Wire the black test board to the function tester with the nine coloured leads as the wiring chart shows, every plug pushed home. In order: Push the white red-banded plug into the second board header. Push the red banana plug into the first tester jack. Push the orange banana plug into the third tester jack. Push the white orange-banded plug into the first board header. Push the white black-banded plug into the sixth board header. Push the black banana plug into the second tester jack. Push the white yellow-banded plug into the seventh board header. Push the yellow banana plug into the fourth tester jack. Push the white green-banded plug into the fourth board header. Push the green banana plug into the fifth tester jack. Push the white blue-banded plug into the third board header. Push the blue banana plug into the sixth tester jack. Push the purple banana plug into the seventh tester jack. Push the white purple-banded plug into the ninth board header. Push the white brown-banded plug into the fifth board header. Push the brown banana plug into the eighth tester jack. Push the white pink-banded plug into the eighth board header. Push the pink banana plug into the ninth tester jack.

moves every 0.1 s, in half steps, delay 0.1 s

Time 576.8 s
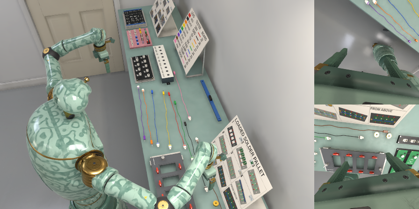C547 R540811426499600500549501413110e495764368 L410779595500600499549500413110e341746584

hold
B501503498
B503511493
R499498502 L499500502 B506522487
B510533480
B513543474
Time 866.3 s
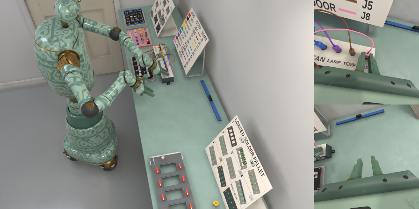C547 R479821578566575512519500402026e401782512 L502845648570570514519500402011e416786691

L502498501499500504511
L500496500
L500494500500500500500
L497496500
L497496500e502492504
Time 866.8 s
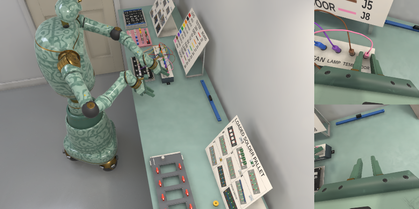C547 R480821577565575512519500402026e401782512 L502844647569571513519500402022e416786691

L490486499e505488515
L481470497e507484525
L476452497e508480531
L474436496e508472531
L473420495e508466531
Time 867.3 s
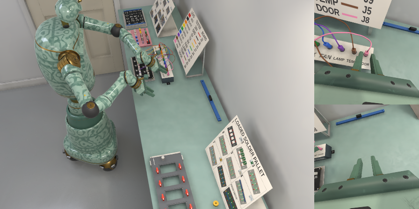C547 R480821578565575512519500402026e401782512 L498837647569571513518500402022e417782696

L468406494e508460531
L453412490e506462529
L435426486498498499500e503468527
L428442485e503476521
L430452486
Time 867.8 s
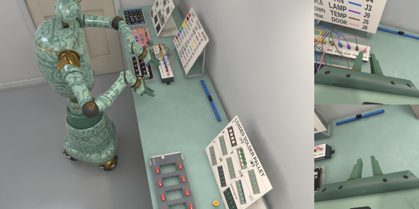C547 R480821578565575512519500402026e401782512 L486817645570571513519500402022e419773704

L445470489
L464480492
L481490497
hold
hold
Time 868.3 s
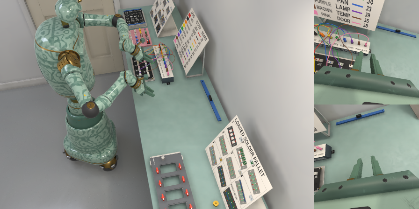C547 R480821578565575512519500402026e401782512 L476811643569571513519500402022e419770707

hold
L484498500
L466496502
L441494507
L420492510e499484523
L411490510
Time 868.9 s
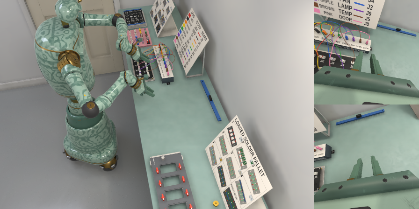C547 R480821578565575512519500402026e401782512 L469810643569571513519500402022e419770709

L417490510500500500500
L439494505
L463496505
L485498502
L494498500
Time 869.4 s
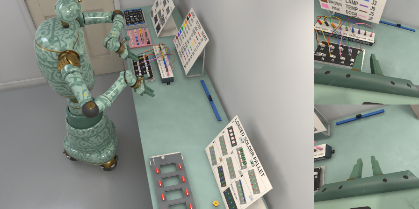C547 R480821578565575512519500402026e401782512 L452808646570571513518500402022e419765712

hold
hold
hold
hold
hold
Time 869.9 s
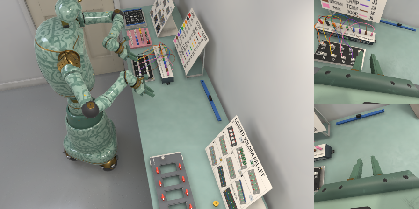C547 R480821578565575512519500402026e401782512 L451808646569571514519500402022e419764711

hold
hold
hold
hold
hold
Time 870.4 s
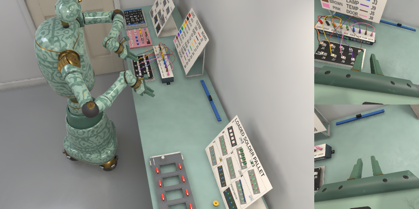C547 R480821578565575512519500402026e401782512 L451808646569571514519500402022e419764711

done
